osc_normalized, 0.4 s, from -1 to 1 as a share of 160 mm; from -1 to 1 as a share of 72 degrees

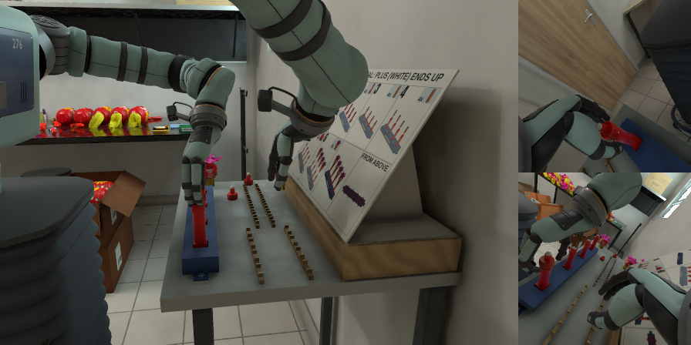R 520 -70 932, -24 1 -97, 4 100 0, 30, tips 13 18 105, 18 60 105, 4 61 105. L 389 -41 902, 0 2 -100, 21 98 2, 37, tips 13 -14 104, 18 -64 106, 3 -64 105. Base. Camera 405 -629 1107, 14 95 -28, 99 -15 0

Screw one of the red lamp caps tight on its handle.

[0.000, 0.000, 0.000, 0.000, 0.000, 0.000, 0.25, 0.000, 0.000, 0.000, 0.000, 0.000, 0.000, 0.000, 0.000, 0.000, -0.002, -0.005, 0.001, -0.003, -0.003, 0.618, 0.08, 0.000, 0.000, 0.000, 0.000, 0.000, 0.000, 0.000, 0.000, 0.000, 0.000, 0.000, 0.000]
